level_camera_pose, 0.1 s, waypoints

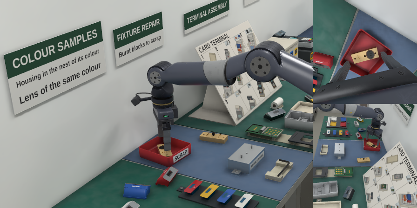R -27 735 1515, -3 100 -1, -17 1 99, 95. Base. Camera 792, -3 37 93, 100 7 0
R493684629497600499483501599095 B500500500

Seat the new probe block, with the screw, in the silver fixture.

R493682629497600499483501599057
